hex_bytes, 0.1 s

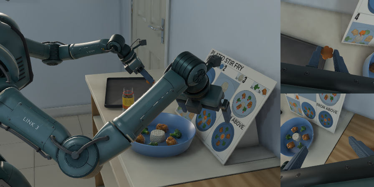R 177 391 852, 33 76 55, 85 1 -53, 110. L 43 485 1396, 66 74 11, 17 -1 -99, 32. Base. Camera 611, 0 37 93, 100 -1 0

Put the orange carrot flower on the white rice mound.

8008008008008008000007F693D7E27C6800845BE9800800800
